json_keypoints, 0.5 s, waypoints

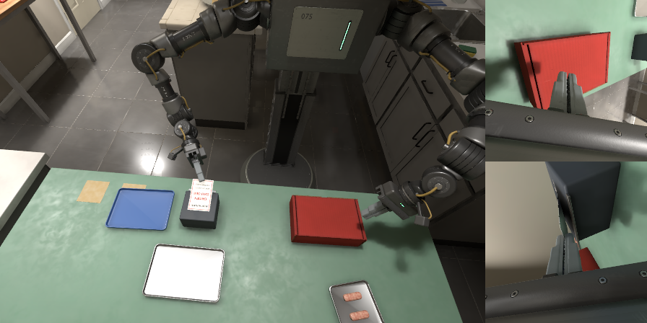R 525 -383 98, 88 42 -22, -25 0 -97, 0. L 644 160 157, 12 -56 -82, -31 -81 51, 2. Base. Camera 984 -211 866, -58 -3 -81, -7 100 2
{"right": {"points": [419.4, -433.5, 125.0, 527.6, -383.4, 108.0, 522.7, -383.4, 88.5]}, "left": {"points": [629.3, 227.2, 254.9, 640.8, 151.0, 162.2, 647.5, 168.6, 151.2]}, "base": [0.0, 0.0, 0.000]}

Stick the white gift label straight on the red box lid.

{"right": {"points": [397.5, -423.3, 192.9, 505.7, -373.1, 176.0, 500.8, -373.1, 156.6]}, "left": {"points": [616.8, 204.8, 262.1, 614.9, 124.1, 169.9, 654.2, 152.6, 157.7]}, "base": [0.1, 0.0, 0.000]}
